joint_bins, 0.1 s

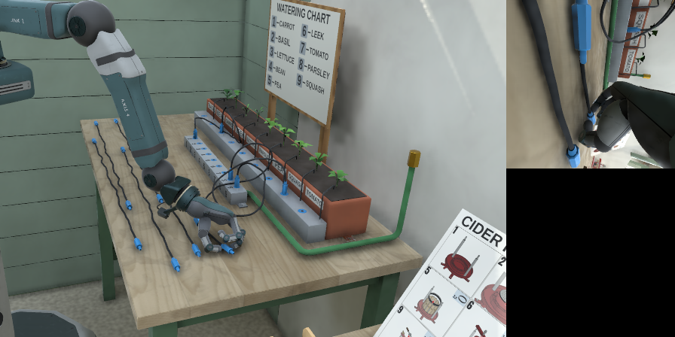R joints 81 80 80 -40 -61, 139 -684 822, -44 -62 -64, 80 -60 3, 9, tips 16 30 106, 18 65 108, 6 43 74. Torso joints 771. Base. Camera -662 -1162 1427, 81 43 -39, 49 -87 6

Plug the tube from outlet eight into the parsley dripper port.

128 128 128 128 128 9 128 128 128 128 128 128 128 128 128 128 128 128 128
